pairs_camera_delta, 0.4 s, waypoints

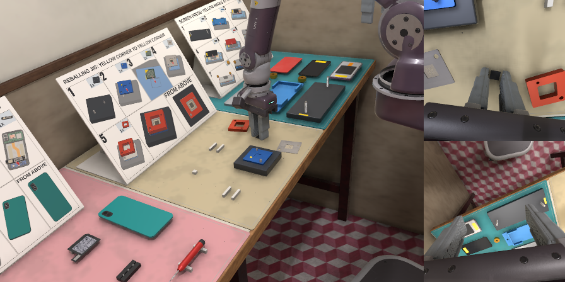R 443 -342 1062, 11 85 51, -73 42 -54, 94. L 133 -22 1104, 11 86 50, -65 -32 69, 20. Base. Camera 570, -11 -85 -51

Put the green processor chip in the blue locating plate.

R: position x=-1 y=+0 z=+0 | L: position x=+0 y=+1 z=+1 rotation rx=+0.2 ry=+0.1 rz=-0.1 grip=-4 | base forward=+0 left=+0 turn_left=+0.0
